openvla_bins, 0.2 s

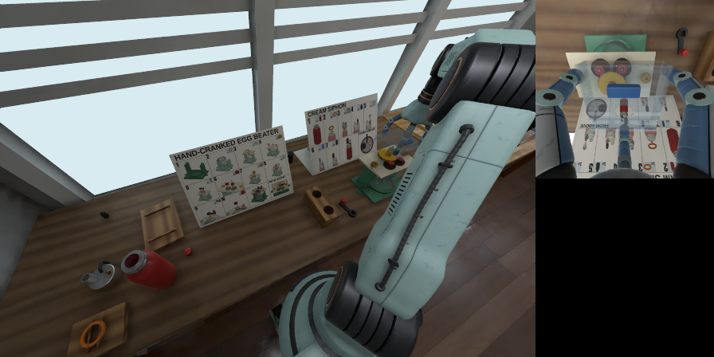R 486 -138 654, 1 65 76, -99 -8 8, 124, tips 0 -72 148, 62 34 147, -59 33 148. Base. Head -25 50. Camera 666, 0 -64 -77

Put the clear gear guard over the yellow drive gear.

144 133 145 129 127 127 197 128 128 128 128 128 128 128 128 128 128 128 128 128 128
